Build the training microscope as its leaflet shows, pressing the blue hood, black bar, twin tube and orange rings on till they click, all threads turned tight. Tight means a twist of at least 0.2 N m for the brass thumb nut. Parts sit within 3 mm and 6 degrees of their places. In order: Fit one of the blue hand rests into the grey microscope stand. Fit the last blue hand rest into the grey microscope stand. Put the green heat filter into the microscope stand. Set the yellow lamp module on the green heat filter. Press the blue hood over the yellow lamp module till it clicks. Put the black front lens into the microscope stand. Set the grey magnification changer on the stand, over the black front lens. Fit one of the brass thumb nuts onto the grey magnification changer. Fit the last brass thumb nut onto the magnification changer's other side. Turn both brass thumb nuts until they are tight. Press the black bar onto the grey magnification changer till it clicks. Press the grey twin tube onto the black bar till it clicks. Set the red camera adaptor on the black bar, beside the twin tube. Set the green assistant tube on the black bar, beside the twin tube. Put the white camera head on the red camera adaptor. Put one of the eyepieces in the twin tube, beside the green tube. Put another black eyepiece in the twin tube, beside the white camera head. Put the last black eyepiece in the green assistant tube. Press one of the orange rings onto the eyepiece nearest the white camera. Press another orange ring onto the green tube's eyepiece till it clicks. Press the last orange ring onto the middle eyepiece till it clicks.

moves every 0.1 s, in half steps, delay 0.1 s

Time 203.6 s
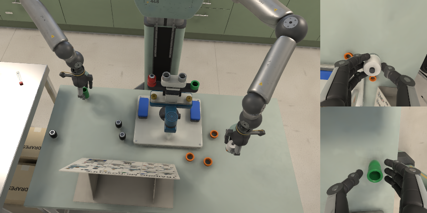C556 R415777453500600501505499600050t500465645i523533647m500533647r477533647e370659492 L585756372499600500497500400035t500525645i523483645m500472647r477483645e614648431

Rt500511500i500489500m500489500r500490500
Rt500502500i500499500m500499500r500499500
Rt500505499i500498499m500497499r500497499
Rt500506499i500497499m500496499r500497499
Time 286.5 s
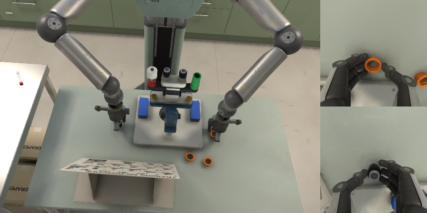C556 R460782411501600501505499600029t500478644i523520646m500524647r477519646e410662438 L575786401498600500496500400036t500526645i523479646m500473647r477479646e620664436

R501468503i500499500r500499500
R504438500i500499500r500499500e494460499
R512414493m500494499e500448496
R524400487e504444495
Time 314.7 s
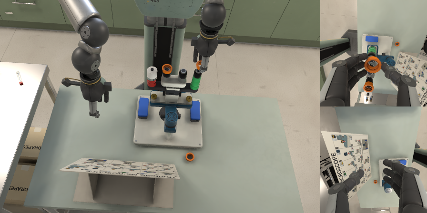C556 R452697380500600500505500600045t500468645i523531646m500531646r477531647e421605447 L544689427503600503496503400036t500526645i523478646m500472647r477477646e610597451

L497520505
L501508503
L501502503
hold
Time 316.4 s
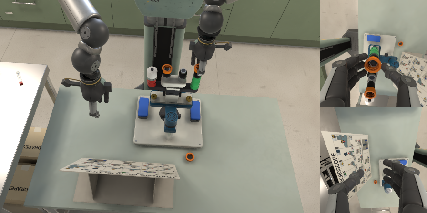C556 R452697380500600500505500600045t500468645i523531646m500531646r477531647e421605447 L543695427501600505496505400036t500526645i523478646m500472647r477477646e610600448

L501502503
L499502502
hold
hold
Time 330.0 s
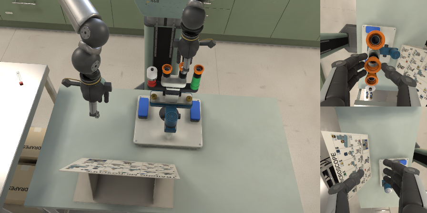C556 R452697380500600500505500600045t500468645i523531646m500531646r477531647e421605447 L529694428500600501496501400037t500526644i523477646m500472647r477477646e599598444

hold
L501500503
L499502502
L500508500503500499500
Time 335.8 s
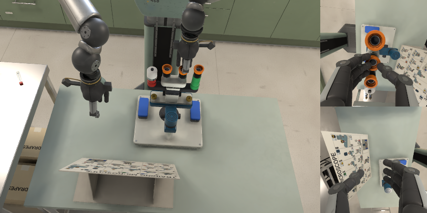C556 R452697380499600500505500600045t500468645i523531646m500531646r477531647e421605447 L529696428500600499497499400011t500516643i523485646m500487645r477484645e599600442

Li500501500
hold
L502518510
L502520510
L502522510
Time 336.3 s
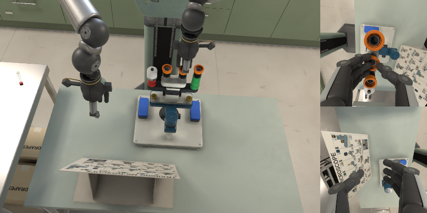C556 R452697380499600500505500600045t500468645i523531646m500531646r477531647e421605447 L529696427500600498497498400010t500515642i523485646m500487645r477484646e599600442

hold
L502522510
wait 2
L502508510t500500501i500499500m500498501r500499500e496500498
L502492510t500502502i500498500m500496501
L505472507t500507502i500493500m500491501r500494500
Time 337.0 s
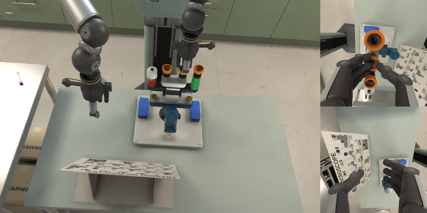C556 R452697380500600500505500600045t500468645i523531646m500531646r477531647e421605447 L529696428500600499496499400012t500516643i523485646m500487646r477484646e599599443

L515454505t500512502i500489501m500487501r500489501
L544454506t500514501i500487501m500486501r500487501
L571464506t500514500i500487500m500487500r500487500
L589482505t500513500i500487500m500488500r500488500e575504543
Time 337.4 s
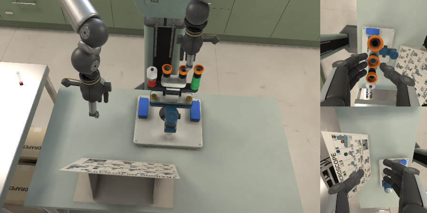C556 R451697380500600500505500600045t500468645i523531646m500531646r477531647e421605447 L535688429500600500496500400037t500528645i523473647m500473647r477473647e608597450

L597496507t500510500m500491500r500491500e578512545
L599506506e579524543
L599512506e572520548
L597516507e564516556
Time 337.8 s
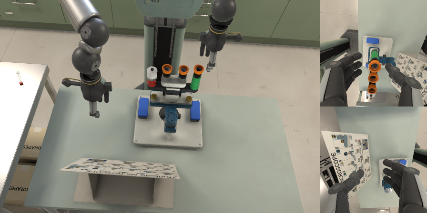C556 R452697380500600500505500600045t500468645i523531646m500531646r477531647e421605447 L557688429499600500496500400058t500538645i523463647m500463647r477463647e626601461

L594518508i500499500e560526551
L594522508e560540545
L590522508
L573520506
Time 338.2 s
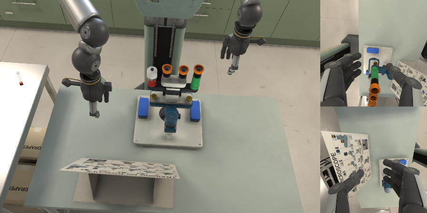C556 R452697380500600500505500600045t500468645i523531646m500531646r477531647e421605447 L578692430499600500496500400059t500539645i523462647m500462647r477462647e640609473

L551516505
L527508504
L506500501
hold
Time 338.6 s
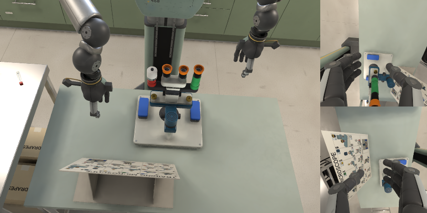C556 R452697380499600500505500600045t500468645i523531646m500531646r477531647e421605447 L588695430499600500496500400059t500539645i523462647m500462647r477462647e645614476

hold
hold
hold
hold
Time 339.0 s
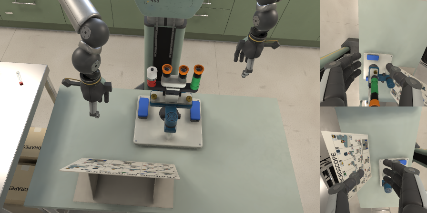C556 R452697380499600500505500600045t500468645i523531646m500531646r477531647e421605447 L588695430500600500496500400059t500539645i523462647m500462647r477462647e644614476

hold
hold
hold
hold
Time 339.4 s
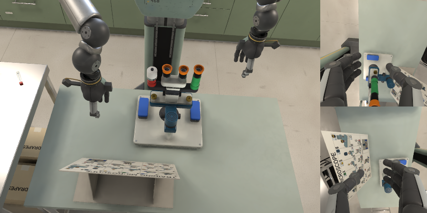C556 R452697380499600500505500600045t500468645i523531646m500531646r477531647e421605447 L588695430500600500496500400059t500539645i523462647m500462647r477462647e644614476

hold
hold
hold
hold
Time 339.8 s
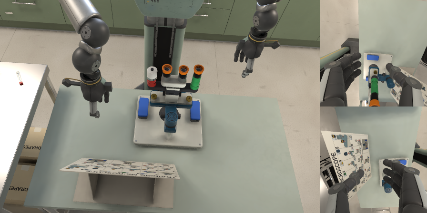C556 R452697380499600500505500600045t500468645i523531646m500531646r477531647e421605447 L588695430500600500496500400059t500539645i523462647m500462647r477462647e644614476

done
